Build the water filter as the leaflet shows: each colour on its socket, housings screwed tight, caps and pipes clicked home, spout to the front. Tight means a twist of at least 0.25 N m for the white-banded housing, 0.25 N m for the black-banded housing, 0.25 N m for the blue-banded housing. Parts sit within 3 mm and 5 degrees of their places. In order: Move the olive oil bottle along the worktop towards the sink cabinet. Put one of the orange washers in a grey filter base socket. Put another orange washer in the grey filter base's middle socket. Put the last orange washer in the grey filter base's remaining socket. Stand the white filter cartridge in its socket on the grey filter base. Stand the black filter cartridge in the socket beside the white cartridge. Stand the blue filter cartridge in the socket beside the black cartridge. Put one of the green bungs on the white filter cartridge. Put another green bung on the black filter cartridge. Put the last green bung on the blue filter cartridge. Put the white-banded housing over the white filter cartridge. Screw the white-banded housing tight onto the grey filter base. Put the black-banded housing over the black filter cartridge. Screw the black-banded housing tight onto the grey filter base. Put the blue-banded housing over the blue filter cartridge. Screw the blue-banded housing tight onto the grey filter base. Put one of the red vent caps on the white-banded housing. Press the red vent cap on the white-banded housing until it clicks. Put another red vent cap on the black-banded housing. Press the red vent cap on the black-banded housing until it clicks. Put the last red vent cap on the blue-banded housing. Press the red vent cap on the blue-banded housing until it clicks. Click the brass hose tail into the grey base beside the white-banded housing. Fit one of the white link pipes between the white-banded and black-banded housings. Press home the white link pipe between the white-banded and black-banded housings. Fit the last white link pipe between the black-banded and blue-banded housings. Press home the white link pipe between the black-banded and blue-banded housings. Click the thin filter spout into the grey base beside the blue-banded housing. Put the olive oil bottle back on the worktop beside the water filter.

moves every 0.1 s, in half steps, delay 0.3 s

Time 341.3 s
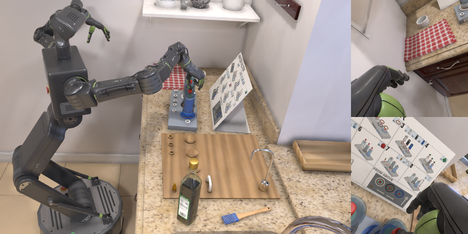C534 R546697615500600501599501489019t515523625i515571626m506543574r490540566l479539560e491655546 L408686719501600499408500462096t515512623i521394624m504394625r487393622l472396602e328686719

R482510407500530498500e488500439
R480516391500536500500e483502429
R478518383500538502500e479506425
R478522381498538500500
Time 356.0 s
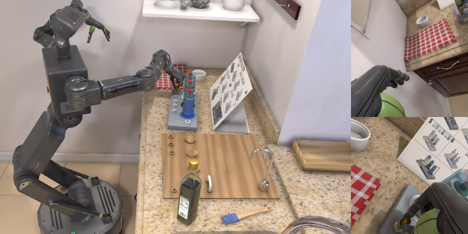C534 R527731675501600506600499502001t514534625i517554626m506545562r490543556l478542551e485681595 L408686719501600499408500462096t515512623i521394624m504394625r487393622l472396602e328686719

R500496498
hold
R498498496t502513496i501488495
R498502496t500504499i500496499
R500506496t500499500i500501500
Rt500496500i501503500
Rt500495500i500506500m500500501
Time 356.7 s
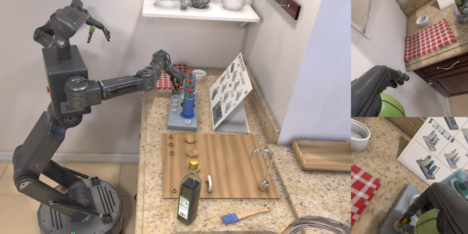C534 R527731675501600506600499502001t515534624i517556626m506545562r490543556l478542551e485681595 L408686719501600499408500462096t515512623i521394624m504394625r487393622l472396602e328686719

Rt500489500i499513499m500500502r500500503l500499501
Rt500489500i498513499m500499507r500499504l501498505
Rt500495500i498507500m500499504r500498507l500498504
Rt500502500i499500500m500499508r500499504l501499506
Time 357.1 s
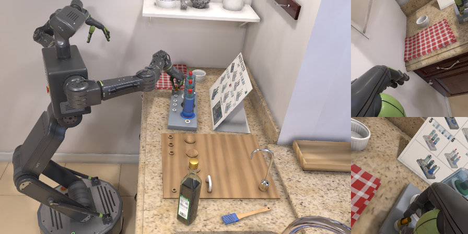C534 R527732675501600506600499502011t515528625i517562626m506545563r490543557l478542551e485682595 L408686719501600499408500462096t515512623i521394624m504394625r487393622l472396602e328686719

Rr500500503
Rm500500505r500500502l501500504
Rr500500502l500500502
R500492496
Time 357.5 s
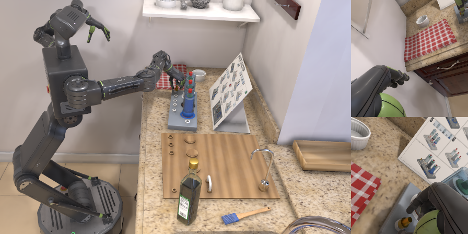C534 R527732675501600506600499502016t515525625i515569625m506543572r490542563l479539558e485682595 L408686719501600499408500462096t515512623i521394624m504394625r487393622l472396602e328686719

R498476496m500500501r500499501
R498460496
R496460494r500499501
R489468489
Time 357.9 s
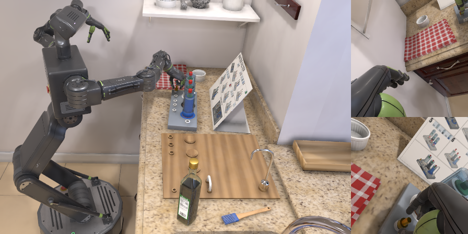C534 R527730674501600506600499502015t515526625i515568625m506543574r490541565l478539560e486681595 L408686719501600499408500462096t515512623i521394624m504394625r487393622l472396602e328686719

R480480477
R469492464
R457504451
R450512443e523500450
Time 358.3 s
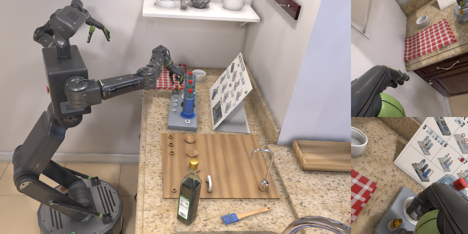C534 R524724672501600506600499502015t515526625i515568625m506543574r490540566l478539560e487678592 L408686719501600499408500462096t515512623i521394624m504394625r487393622l472396602e328686719

R457510451
R467504464
R483500481
R493498492498500500500
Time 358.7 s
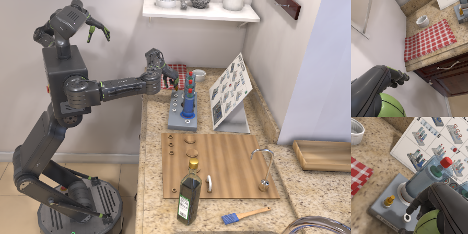C534 R515725662502600506600498502015t515526625i515568625m506543574r490540566l478539560e492678581 L408686719501600499408500462096t515512623i521394624m504394625r487393622l472396602e328686719

hold
hold
B499500498
B494501487
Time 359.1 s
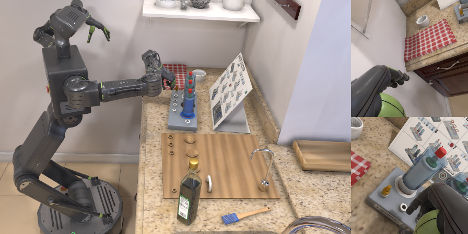C534 R513726660502600505600498502015t515526625i515568625m506543574r490540566l478539560e493678579 L408686719501600499408500461096t515512623i521394624m504394625r487393622l472396602e327686719

B487504470
R496496496 B481506454
B478507448
B479506454
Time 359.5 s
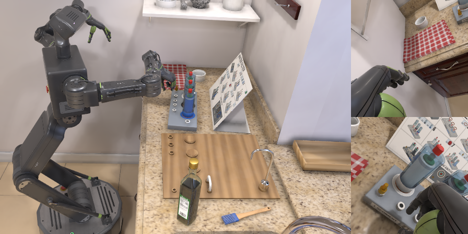C534 R514726654502600505600499498015t515526625i515568625m506543574r490540566l478539560e489678574 L411686718500600499406500465096t515512623i521394624m504394625r487393622l472396602e330686721

B485504468
hold
hold
hold
